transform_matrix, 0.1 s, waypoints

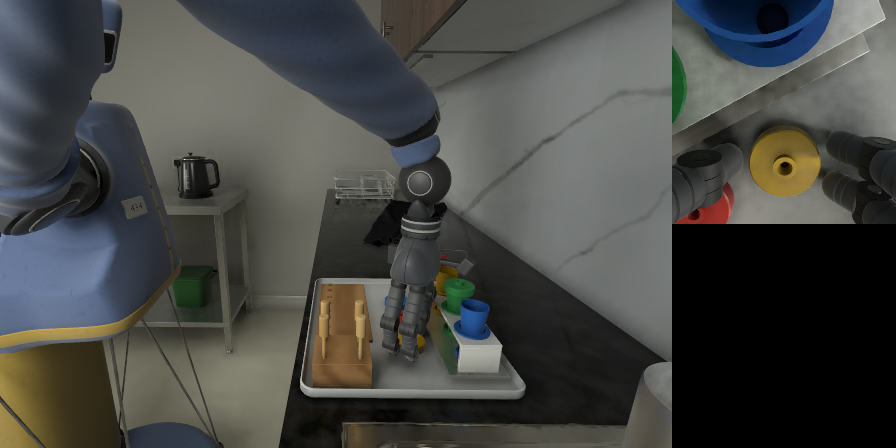R 704 -334 886, -1 0 -100, -61 -79 0, 55, tips 0 -40 177, 15 38 178, -15 38 178. Base. Camera 525 -839 1219, 9 96 -26, 100 -9 1
matrix: 0.793 -0.610 -0.007 0.704 -0.610 -0.793 0.001 -0.334 -0.006 0.003 -1.000 0.886; gripper: 0.055; thumb: 0.000 -0.040 0.177; index: 0.015 0.038 0.178; middle: -0.015 0.038 0.178
base: 0.000 0.000 0.000

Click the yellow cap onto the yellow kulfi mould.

matrix: 0.788 -0.616 -0.006 0.704 -0.616 -0.788 0.007 -0.333 -0.009 -0.002 -1.000 0.885; gripper: 0.051; thumb: 0.000 -0.036 0.177; index: 0.015 0.034 0.178; middle: -0.015 0.034 0.178
base: -0.001 0.000 0.000
